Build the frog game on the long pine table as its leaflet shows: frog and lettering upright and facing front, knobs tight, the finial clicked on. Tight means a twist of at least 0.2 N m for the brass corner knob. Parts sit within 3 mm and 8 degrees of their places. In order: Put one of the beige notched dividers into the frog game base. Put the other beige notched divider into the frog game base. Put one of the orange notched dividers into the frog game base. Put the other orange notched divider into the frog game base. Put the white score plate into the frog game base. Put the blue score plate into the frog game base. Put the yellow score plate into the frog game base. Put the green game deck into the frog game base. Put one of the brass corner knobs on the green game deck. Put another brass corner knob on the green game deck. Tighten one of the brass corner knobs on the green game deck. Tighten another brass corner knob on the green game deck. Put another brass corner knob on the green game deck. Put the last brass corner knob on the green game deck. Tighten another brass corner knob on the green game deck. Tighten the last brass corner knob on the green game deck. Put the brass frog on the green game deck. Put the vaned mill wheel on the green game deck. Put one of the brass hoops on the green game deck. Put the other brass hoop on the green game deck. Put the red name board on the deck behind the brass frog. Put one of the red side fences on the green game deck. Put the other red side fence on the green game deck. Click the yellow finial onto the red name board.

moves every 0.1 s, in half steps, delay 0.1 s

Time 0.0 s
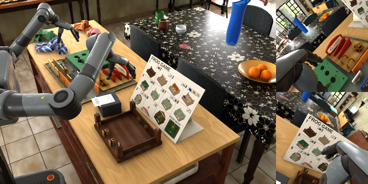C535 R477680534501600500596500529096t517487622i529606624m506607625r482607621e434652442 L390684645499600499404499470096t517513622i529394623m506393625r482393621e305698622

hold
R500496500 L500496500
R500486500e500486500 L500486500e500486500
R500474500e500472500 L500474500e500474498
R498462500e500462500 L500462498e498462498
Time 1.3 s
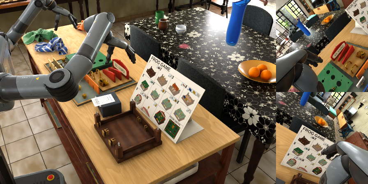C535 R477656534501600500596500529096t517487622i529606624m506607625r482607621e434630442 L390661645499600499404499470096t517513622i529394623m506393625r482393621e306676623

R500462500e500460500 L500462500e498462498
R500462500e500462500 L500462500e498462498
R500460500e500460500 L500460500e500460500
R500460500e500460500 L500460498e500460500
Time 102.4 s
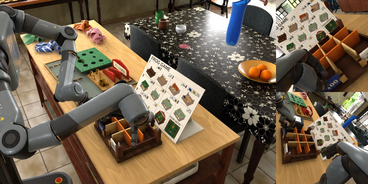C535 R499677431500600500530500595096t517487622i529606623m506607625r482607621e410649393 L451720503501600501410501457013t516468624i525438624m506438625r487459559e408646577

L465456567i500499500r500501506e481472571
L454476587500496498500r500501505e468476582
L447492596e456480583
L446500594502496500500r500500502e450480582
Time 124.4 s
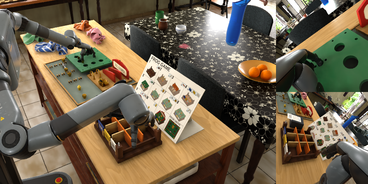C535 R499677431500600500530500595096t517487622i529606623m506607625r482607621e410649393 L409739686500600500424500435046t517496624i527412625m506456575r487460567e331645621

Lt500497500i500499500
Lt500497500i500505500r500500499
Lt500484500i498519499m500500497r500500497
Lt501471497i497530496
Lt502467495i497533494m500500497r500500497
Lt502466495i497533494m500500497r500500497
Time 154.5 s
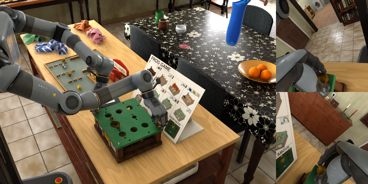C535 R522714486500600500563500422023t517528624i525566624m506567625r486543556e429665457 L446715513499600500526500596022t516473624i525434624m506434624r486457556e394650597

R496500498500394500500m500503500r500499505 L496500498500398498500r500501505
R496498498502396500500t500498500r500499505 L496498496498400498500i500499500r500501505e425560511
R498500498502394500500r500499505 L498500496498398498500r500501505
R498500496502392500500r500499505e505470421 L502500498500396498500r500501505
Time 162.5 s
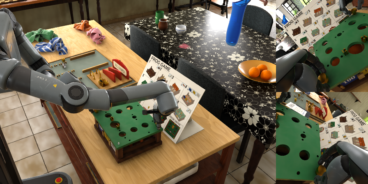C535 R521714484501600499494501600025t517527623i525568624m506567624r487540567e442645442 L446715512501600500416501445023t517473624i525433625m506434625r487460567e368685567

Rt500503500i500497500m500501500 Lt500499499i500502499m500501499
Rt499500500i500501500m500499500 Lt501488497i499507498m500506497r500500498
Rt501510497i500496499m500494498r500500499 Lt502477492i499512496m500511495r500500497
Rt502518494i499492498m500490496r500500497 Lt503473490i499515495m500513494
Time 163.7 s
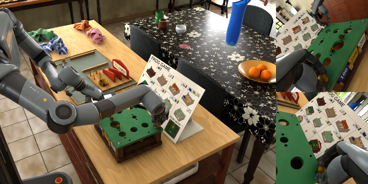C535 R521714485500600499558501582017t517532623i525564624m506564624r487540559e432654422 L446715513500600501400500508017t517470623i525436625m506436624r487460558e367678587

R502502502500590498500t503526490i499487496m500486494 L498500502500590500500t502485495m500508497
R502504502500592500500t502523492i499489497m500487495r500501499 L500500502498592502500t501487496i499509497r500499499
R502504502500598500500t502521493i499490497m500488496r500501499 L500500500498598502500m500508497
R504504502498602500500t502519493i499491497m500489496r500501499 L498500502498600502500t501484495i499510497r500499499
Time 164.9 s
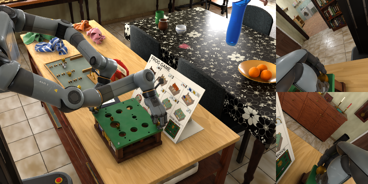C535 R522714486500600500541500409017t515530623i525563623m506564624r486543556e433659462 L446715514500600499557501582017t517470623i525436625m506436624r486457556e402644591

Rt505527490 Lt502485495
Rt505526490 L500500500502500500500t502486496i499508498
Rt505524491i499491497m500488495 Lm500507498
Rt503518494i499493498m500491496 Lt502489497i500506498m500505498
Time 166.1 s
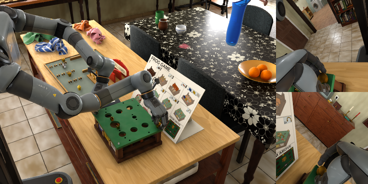C535 R522715486499600500574500433029t516524623i526569624m506570625r487542558e430665449 L446716514499600501518499598030t516476623i526430625m506430625r487458558e395645599

R494498498502400500500i500502500r500498506 L496500498500402498500r500502506e429540541
R496500498502400500500i500501501r500499505 L496500496500402498500r500501505
R498500498502400500500r500500504 L498500496498402498500t501500500r500500504e424576501
R500500498502398502500 L500500498498400498500
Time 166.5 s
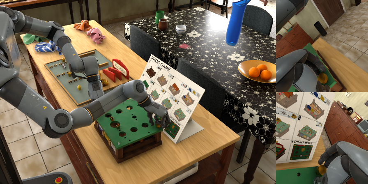C535 R521715486500600499600500493032t517522623i526571625m506571625r487540565e426667433 L445715513499600501455499589032t516478623i526429625m506429625r487460565e384652605

R500498496502398502500 L500500498500400498500
R500496496504404500500 L500500496502406498500
R500496496502410502500 L500500498502410498500
R502498496502412502500e540444505 L502500500502410498500
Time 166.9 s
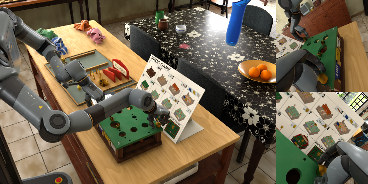C535 R521715485500600498572501570033t517522623i526571625m506571625r487540566e429656420 L445715513499600499404499528032t517478623i526429625m506429625r487460566e368675593

R504496498502414502500 L502502500502412498500
R504494500502420502500 L500502498502422498500
R502496502504430502500 L500500498502432500500e507526427
R502496502502436502500 L500500500502436500500
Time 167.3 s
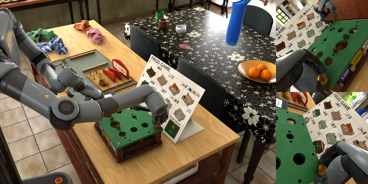C535 R521715484501600499520501598033t517522623i526571625m506571625r487540566e438648430 L446715512500600499405500469032t517478623i526429625m506429625r487460566e366683576

R500496502502444502500 L500500500502446500500e518508449
R498496504502470502500 L500500500502470502500
hold
R498498500498498500500
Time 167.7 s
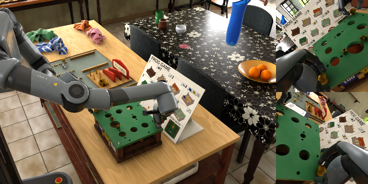C535 R521715485500600500494500600033t517522623i526571625m506571625r487540566e443644442 L446715513500600500416500446032t517478623i526429625m506429625r487460566e368684569

hold
hold
hold
Ri500498500m500499500 Li500501500m500501500
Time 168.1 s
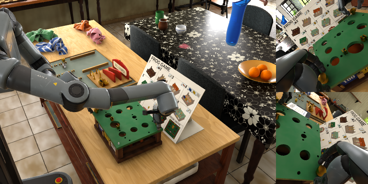C535 R521714484500600499494501600033t517522623i526571625m506571625r487540566e443643442 L446715512500600500416500446032t517478623i526429625m506429625r487460566e369684568

Rt500504501i499494500m500495500 Lt500496500i500505500m500505500
Ri499494500
Rt500504500i500495499m500495500 Lt500496500i500505500m500505500
R500500500t500505500m500495500 Lt500496500i500504500m500504500
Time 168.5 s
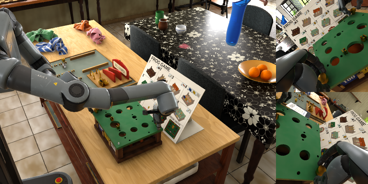C535 R521714485500600499494501600024t517526624i525565625m506567625r487540566e443643442 L446715512500600500416500446024t517474623i525433625m506434625r487460566e369684568

Rt500505499i500496499m500498499 Li500501500
Rt501516496i499491498m500493497r500501498 Lt500497500
Rt503526490i499485495m500488494r500500497 L498500498t500493498i500506498m500504498
Rt503528489i499484495m500487494 Lt502480493i499513496m500510495r500499498
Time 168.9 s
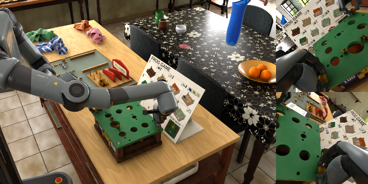C535 R521715485500600499494501600018t517530623i525564625m506565624r487541565e443643442 L446715512500600500416500446020t517471623i525434625m506436625r487460566e369684568

Rt502520493i499486496m500489496r500500497 Lt503470488i499518494m500516493r500500497
R500498500500502500500t502516495i499488497m500490497r500500497
R502500500500520500500 L500500500500518500500i499518494r500500497
R502500498500544498500t502514496i499490497m500493498r500500497 L500500500500542500500t504474490i499517495r500500497
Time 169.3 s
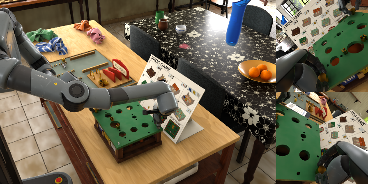C535 R521714485500600499500501600017t517530623i525563625m506564624r487540561e442645439 L446715512500600500413500451016t517469623i525436624m506437624r487460563e368684570

R500500498498558498500t501513496i499492497m500494498 L498500500500556500500t503476491i499515495m500513495e497482566
R500502498498566500500t501511497m500495498r500501497 L498500500500564500500t503480493i499513496m500511496r500500497
R500502498500576500500t501510497i499493498 L500500500500574500500t502484495i499511497m500509497
R500502500500584498500r500501498e453548459 L498500500500580500500t502487496i499509497m500507497r500499497
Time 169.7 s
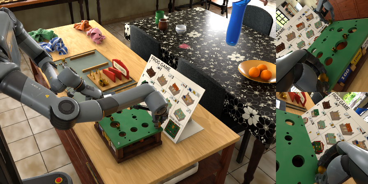C535 R521714485500600498547501588018t517530623i525563625m506564624r487541558e434650423 L446715513500600501400500498017t517470623i525436625m506437625r487460559e368679585

R500502500500590498500t501513497i499491498m500494498r500501499e451564485 L498500500500586500500t501489497i499508498m500506497
R500502498502592498500t502514496i499491497m500493497r500501499 L498500500498588502500t501491498i499507498m500506498
R502504500500596498500t502515495i499490497r500501499 L498500500498592502500t501490498i499508498r500499499
R502504500498600500500t502514496i499491497 L498500500500596502500t502486496i499510497m500508497
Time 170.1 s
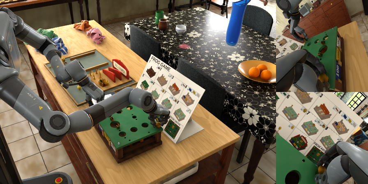C535 R521714486500600500593500538018t517529623i525562625m506564624r486542557e426662423 L446715513500600501420500561018t517470623i525435625m506437625r487459557e373666601

R502502500500602500500m500494498 L498500500500598502500r500499499
R502502500498600498500t502516495i499491497 L498502500498594502500t502487496r500499499
R502502498498598498500t502517495m500493498 L500502502500592502500i499509497m500507497
R502502498498596500500t502518495i499491497 L500502502500592502500
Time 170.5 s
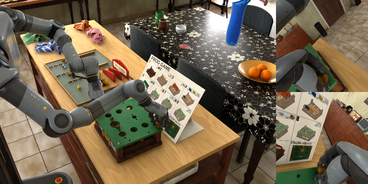C535 R522714486500600501593500464018t517529623i525562624m506564624r486543556e426668439 L446716513500600501481499598018t517470623i525436625m506437624r486457556e389646605

R502502498498598500500m500494498 L500500502500594502500t502485495i499510497m500508496
R502502498496600500500t502517495 L500500502500596502500t502483495i499511497
R500502500496590502500e535440602 L498500500500586502500t502482494m500509496
R500502500498552500500t502516496i499493498m500495498 L498500500500550502500t502481494i499512496m500510496
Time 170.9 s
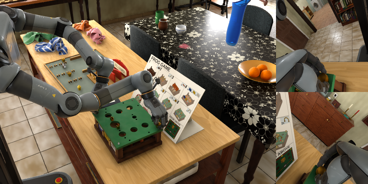C535 R522715486499600501546501411018t516529623i525562624m506564624r486543556e432660461 L446716514500600500548500588017t517470623i525436625m506437624r486457556e401643593

Rt503515496 L498498500500516502500t503481494
Lt503482494
Li499511497
Rt502510498i500495499m500497499 Lt502488497i499507498m500506498
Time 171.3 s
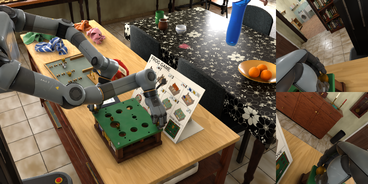C535 R522715486500600500540500408018t516529623i525562624m506564624r486543556e433659463 L446715513499600500555501584017t517470623i525436624m506437624r486457556e402643592

R498502500500496500500t500502500i500499500m500499500 L498500500502496500500t500497500i500502500m500501500
R498502500500492500500t500499500i500501500m500501500 L498500500502492500500t500501500i500499500m500499500
R498502500500490502500t500499500i500501500m500501500 L498500502500488500500t500501500i500498500m500498500
R498502502500482502500t500498500i500502500m500502500 L498500502500480500500t500501500i500498500m500498500
R498502502500466500500t500498500i500502500m500503500 L500500502500464498500t501502500i500497500m500498500
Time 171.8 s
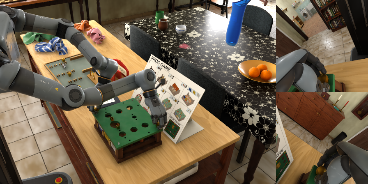C535 R522715486499600500546501411022t516527624i525564625m506565624r486543556e432661461 L446715514499600500548500587022t516473623i525434625m506435625r486457556e400643594

R498500500500446500500t500495500i501507500m500506500r500499503 L498500500500446498500t500504500i500495500m500494500r500501502
R498498498502422500500t501496500r500498506e478530407 L498500500500428498500m500494499r500502506
R498498498502404500500m500503500r500498508 L500500500500412500500t500503500r500502508
R496500498502400500500r500499506 L498500498500410500500m500499500r500502506
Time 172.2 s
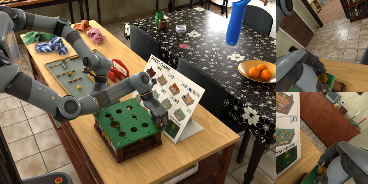C535 R522715486499600500577500436031t516523624i526569625m506570625r487541559e429666448 L446716514500600501513499599029t516476623i526430625m506430625r487458558e395643601

R496500498502400500500r500500504 L498498496498410498500r500500505
R498500498502396500500r500500503e492480410 L498498494498406496500r500500503e428578505
R498498498504394500500 L498500496500404498500
R498498496504398500500 L500500498500408498500
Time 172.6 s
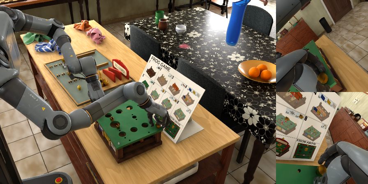C535 R521715486500600498598501518033t517522624i526571625m506571625r487540566e426663424 L445716513499600501439499579032t517477623i526429625m506429624r487460566e379657605

R502496496504404502500 L502498498500414496500
R504496496502410502500 L502500498500418496500
R502496498502412502500 L502500500502418498500
R502496500502414502500e543458537 L502500500502420500500e493550430
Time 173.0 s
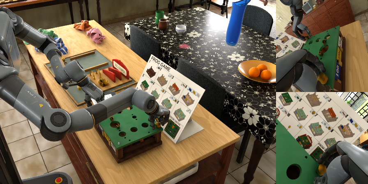C535 R521715484500600498562501579033t517522624i526571625m506571625r487540567e432653422 L445716513499600499403500525032t517477623i526429625m506429624r487460566e370674593

R502494502504424500500 L502498498502430498500
R502496502504434502500 L502500498502440498500
R502498502502438502500 L500500500502444500500
R500496502500450500500 L500500500500456500500
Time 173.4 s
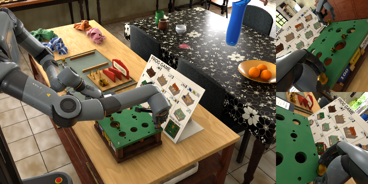C535 R521715484501600500511500599033t517522624i526571625m506571625r487540567e441646436 L446715512500600500403500475032t517477623i526429625m506429624r487460566e370681579

R498496502500476500500 L500500500500478500500
hold
hold
hold
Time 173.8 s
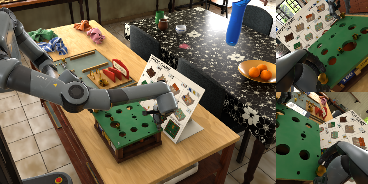C535 R521715485501600500494500600033t517522624i526571625m506571625r487540567e443644441 L446715513500600499408500460032t517477623i526429625m506429624r487460566e370682576

hold
Rt500503500i500497500m500498500 Lt500498500i500503500m500502500
Rt500505500i499495500m500495500 Lt500495500i500505500m500505500
Rt500505500i499495500 Li500505500
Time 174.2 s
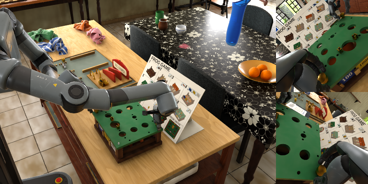C535 R521715484501600500494500600032t517522624i526571625m506571625r487540567e443644441 L446715512500600500408500461031t517477623i526430625m506429624r487460566e370682576

Rt500505500i499495500m500495500 Lt500496500i499505500m500505500
Rt500504500m500498500 Lt500496500i500501500m500504500
Rt500502499i500498499m500498499 Lt501495499i500504499m500503499
Rt501512496i499493497m500494497r500500498 Lt502484495i499509497m500507497r500500497
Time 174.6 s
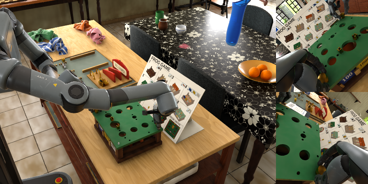C535 R521715485501600500494500600021t517528624i525565625m506566625r487540567e443644442 L446715512500600500408500461021t517471624i525434625m506435625r487460566e370682576

Rt502522492i499488496m500489495r500500497 Lt503472489i499516495m500513494
R500500500500502500500t504530488i499484495m500485494 L498500500500502500500t503472489i499516495m500513494r500500497
R500498500500522500500t504530487i499483494m500485493r500500497 L500498500500522500500t503472488i499517494m500515494r500500497
R500498500498548500500t504531487i499482494m500484493r500500497 L500498500500546500500t503473489m500514494r500500497e502478552
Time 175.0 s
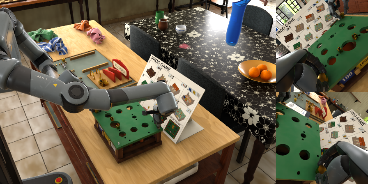C535 R521715485501600500497500600017t517531623i525564624m506564624r487540564e441646438 L446715512500600500407500464017t517469623i525435625m506436624r487460563e370681578

R500500498498558500500t504530487i499483494m500485494 L500498500500556500500t503475490i499516495m500513495r500500497
R500500498500566500500t504528488i499484494r500500497 L500498500500564500500t503477491i499514495m500512495r500500497
R500502500500578500500t504525490i499486495m500487495e458534441 L500498500500576500500t503480493i499512496m500510496
R500502502500588500500t503522492i499487496m500489496r500500497e450556467 L500498500500584500500t502485495i499510497m500508497r500499497
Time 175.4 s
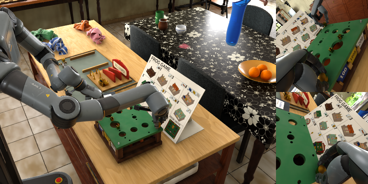C535 R521715485500600499543501590017t517531623i525564624m506564624r487540560e433652423 L445716513500600500400500509017t516469623i525435624m506436624r487460560e371674592

R500502500500590498500t503519494i499489497m500490497r500501497 L500498500500584500500
R502502500500590498500t502517494i499490497m500491497 L500498500498586500500e536422560
R502502502500592498500t502516495i499490497m500492497e472550530 L498500500498590502500r500499499
R502502502500596500500t501513496i499492498m500494498r500501499 L500500500500592502500t503481494i499512497m500510496
